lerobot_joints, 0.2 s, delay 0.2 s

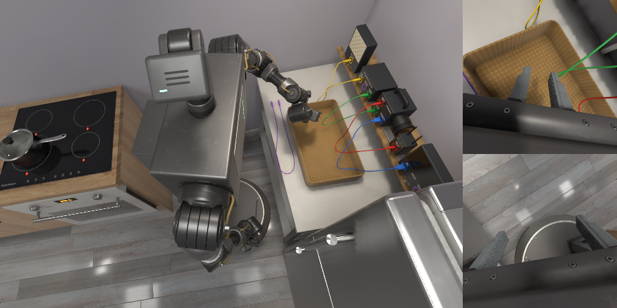R joints -8 11 -49 57 7 -73 -44, 121 -251 621, -27 -40 -88, -96 11 24, 110. L joints 12 43 -43 115 -36 -98 145, 434 385 947, 45 53 -72, 85 -50 17, 30. Torso joints 936. Base. Camera 198 -327 1968, -13 41 -90, 99 11 -9
{"right_j1.pos": -7.8, "right_j2.pos": 10.6, "right_j3.pos": -48.7, "right_j4.pos": 57.4, "right_j5.pos": 7.2, "right_j6.pos": -72.6, "right_j7.pos": -43.6, "right_grip.pos": 100, "left_j1.pos": 12.2, "left_j2.pos": 43.4, "left_j3.pos": -43.3, "left_j4.pos": 115.1, "left_j5.pos": -35.8, "left_j6.pos": -97.7, "left_j7.pos": 144.6, "left_grip.pos": 27, "t1.pos": 936.3, "forward.pos": 0.0, "left.pos": 0.0, "turn_left.pos": 0.0}

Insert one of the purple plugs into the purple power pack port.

{"right_j1.pos": -7.8, "right_j2.pos": 10.6, "right_j3.pos": -48.7, "right_j4.pos": 57.5, "right_j5.pos": 7.2, "right_j6.pos": -72.6, "right_j7.pos": -43.6, "right_grip.pos": 100, "left_j1.pos": -7.1, "left_j2.pos": 42.2, "left_j3.pos": -22.3, "left_j4.pos": 114.0, "left_j5.pos": -27.9, "left_j6.pos": -94.3, "left_j7.pos": 136.6, "left_grip.pos": 27, "t1.pos": 936.1, "forward.pos": -0.1, "left.pos": 0.0, "turn_left.pos": 0.0}
